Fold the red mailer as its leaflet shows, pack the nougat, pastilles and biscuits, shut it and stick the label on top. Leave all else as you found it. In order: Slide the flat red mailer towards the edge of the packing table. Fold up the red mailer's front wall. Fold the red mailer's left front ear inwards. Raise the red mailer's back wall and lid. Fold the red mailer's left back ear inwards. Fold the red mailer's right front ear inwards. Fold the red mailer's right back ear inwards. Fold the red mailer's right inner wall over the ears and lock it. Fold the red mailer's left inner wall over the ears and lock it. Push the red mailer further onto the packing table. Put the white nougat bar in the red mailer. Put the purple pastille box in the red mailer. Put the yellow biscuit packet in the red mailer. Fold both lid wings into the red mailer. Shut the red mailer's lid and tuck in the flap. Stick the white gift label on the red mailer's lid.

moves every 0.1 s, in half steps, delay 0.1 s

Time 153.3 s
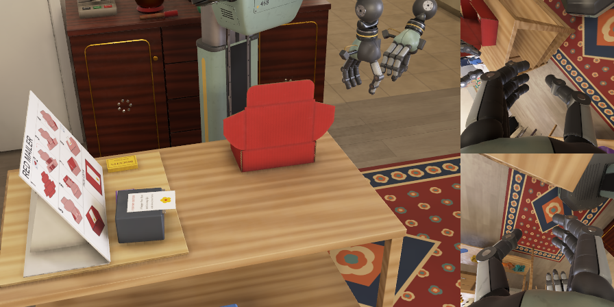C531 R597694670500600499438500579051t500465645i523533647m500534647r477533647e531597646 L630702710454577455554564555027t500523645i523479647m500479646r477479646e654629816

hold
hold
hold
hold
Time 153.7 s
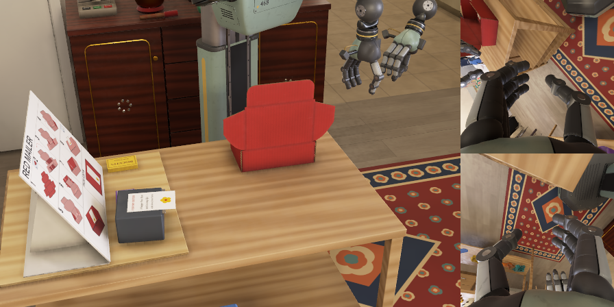C531 R597694670500600499438500579051t500465645i523533647m500534647r477533647e531597646 L630702710454577455554564555027t500523645i523479647m500479646r477479646e654629816

hold
R483476455494498489500t500499500i500502500m500501500r500502500
R467448408489496479500t500495500i500505500m500505500r500505500
R458438389485494475500t500494500i500506500m500506500r500506500
R458440389482490477500
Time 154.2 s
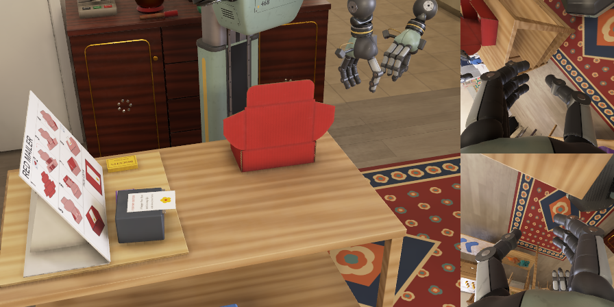C531 R593687657510599494437511577056t500463645i523536647m500536647r477536647e521593642 L630702710454577455554564555027t500523645i523479647m500479646r477479646e654629816

R461446391476486479500e403472480
R463454390473482482500
R462468386473482488500
R460482381474484492500
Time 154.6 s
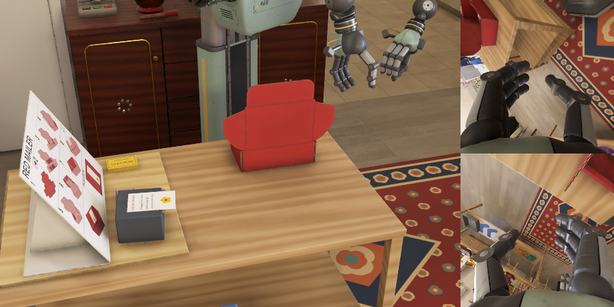C531 R586676632526594479432533565062t500459645i523539647m500539647r477539647e498588636 L630702710454577455554564555027t500523645i523479647m500479646r477479646e654629816

R460496376478484499500
R457506379481484506500e464508493
R441514389483484512500e465506495
R424520401486484513500
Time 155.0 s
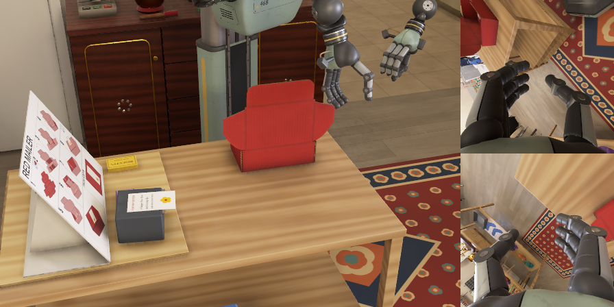C531 R577675605528591469424541551063t500459645i523539647m500539647r477539647e485591633 L630702710454577455554564555027t500523645i523479647m500479646r477479646e654629816

R414524407488484515500e449532488
R410526408489484516500e451538487
R410526410489484516500e453548486
R409526411489484516500e454550488
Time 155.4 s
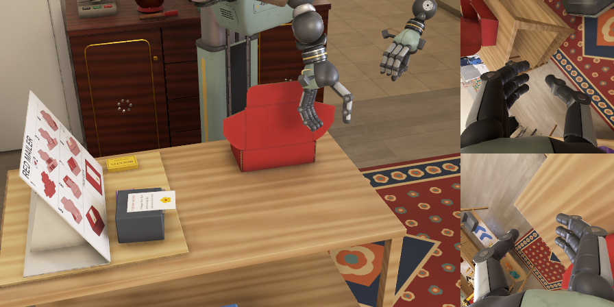C531 R559680584522591464414535537063t500459645i523539647m500539647r477539647e474596631 L630702710454577455554564555027t500523645i523479647m500479646r477479646e654629816

R404526423491484516500
R399524437491484516500e450528502
R389522457491484518500e437534507
R379524473494484519500e429530514
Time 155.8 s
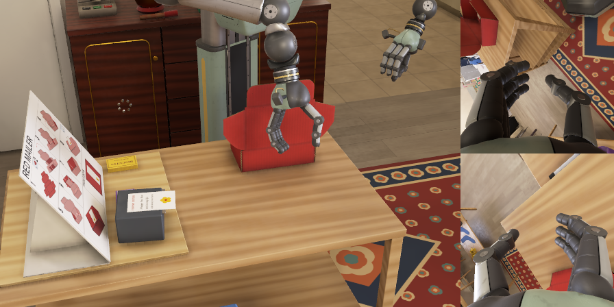C531 R537685568515591461407526524063t500459645i523539647m500539647r477539647e463605630 L630702710454577455554564555027t500523645i523479647m500479646r477479646e654630816

R373526482494484519500
R372526484494484519500
R375524485496484518500
R375526492498484520500
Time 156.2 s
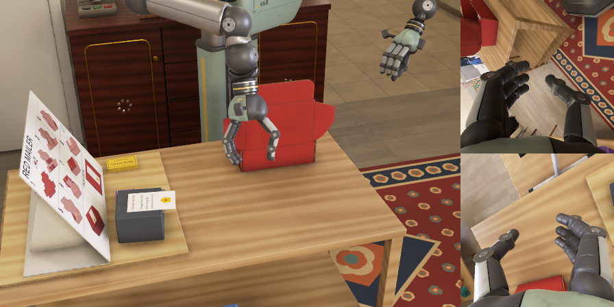C531 R510690563508591459402514511063t500459645i523539647m500539647r477539647e446613634 L630702710454577455554564555027t500523645i523479647m500479646r477479646e654629816

R375526504500484519500
R375526519502482518500
R380524532506482517500
R386524538510484516500
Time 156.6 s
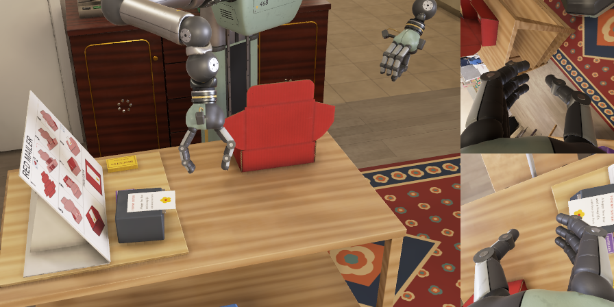C531 R482696565501592460400500498063t500459645i523539647m500539647r477539647e430621642 L630702709454577455554564555027t500523645i523479647m500479646r477479646e654629816

R427516527510490511500
R465506514508496506500
R485502507505498503500
R487504506
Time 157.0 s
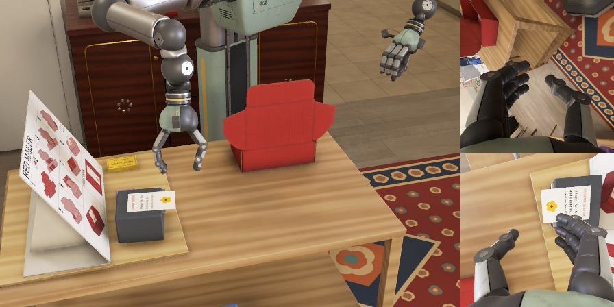C531 R468698570498594466401494491063t500459645i523539647m500539647r477539647e422628648 L630702709454577455554564555027t500523645i523479647m500479646r477479646e654629816

R487502506503498501500
R485502507504498501500
R485502505504498501500
R485504505504500501500
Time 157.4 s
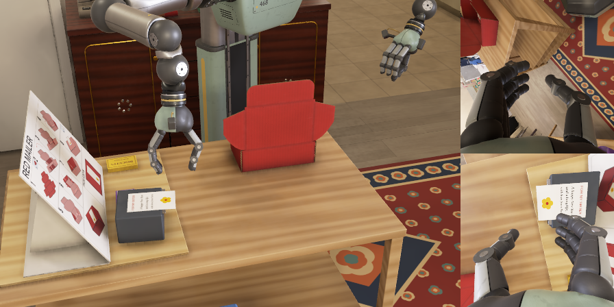C531 R465699571498595469401494489063t500459645i523539647m500539647r477539647e421629649 L630702710454577455554564555027t500523645i523479647m500479646r477479646e654630816

R485504507504500501500
R485504507503498501500
R484502508503498501500
R484502508504498501500
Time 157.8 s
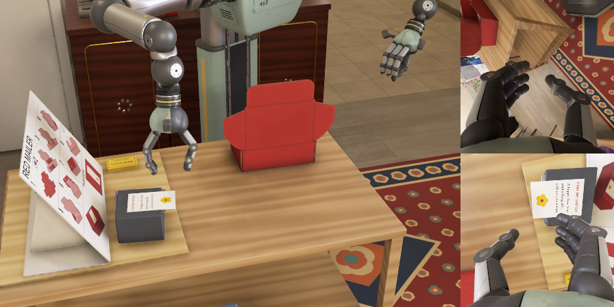C531 R462699572497596471401494488063t500459645i523539647m500539647r477539647e420630650 L630702709454577455554564555027t500523645i523479647m500479646r477479646e654630816

R485504507504498501500
R485504505503498501500
R483504506503498501500
R483502506504500501500
